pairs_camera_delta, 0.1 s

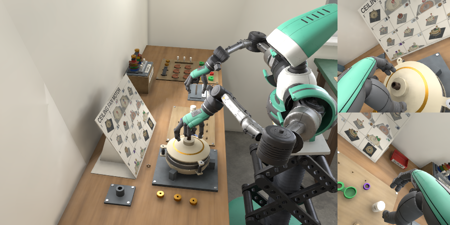R 138 -109 1677, -3 86 51, -100 -7 6, 52, tips 15 14 124, 24 80 125, 7 80 125, -10 40 66, -22 39 60. L 85 95 1339, -4 85 52, 99 -4 14, 72, tips 15 -6 124, 23 -92 126, 6 -93 125, -10 -40 66, -22 -39 60. Base. Camera 926, 3 -85 -52

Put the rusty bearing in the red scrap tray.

R: thumb thumb_x=+0 thumb_y=+0 thumb_z=+0 index index_x=+0 index_y=+0 index_z=+0 middle middle_x=+0 middle_y=+0 middle_z=+0 ring ring_x=+0 ring_y=+0 ring_z=+0 little little_x=+0 little_y=+0 little_z=+0 | L: position x=-1 y=+12 z=+7 rotation rx=+0.1 ry=+0.0 rz=+0.1 grip=-5 thumb thumb_x=+0 thumb_y=-7 thumb_z=+0 index index_x=+1 index_y=+2 index_z=+0 middle middle_x=+0 middle_y=+3 middle_z=+0 ring ring_x=+0 ring_y=+0 ring_z=+0 little little_x=+0 little_y=+0 little_z=+0 | base forward=+0 left=+0 turn_left=+0.0
